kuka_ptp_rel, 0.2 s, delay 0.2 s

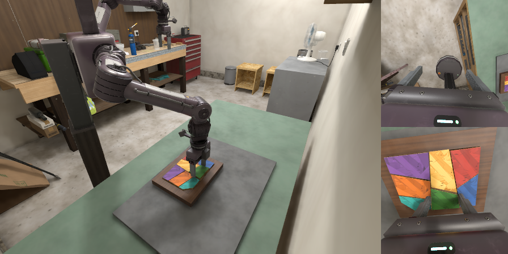R joints 83 108 -107 95 -66 0 146, 248 -600 59, 0 -1 -100, 94 35 0, 69. L joints 149 16 -131 87 -78 56 145, 495 130 434, 0 0 -100, 0 -100 0, 110. Torso joints 757. Base. Camera -109 -1083 638, 47 71 -53, 83 -55 -1

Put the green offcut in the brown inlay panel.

R: PTP_REL {A1 -0.02, A2 0.02, A3 -0.04, A4 -0.02, A5 0.06, A6 0.01, A7 -0.04}
R: GRIP(83.7)
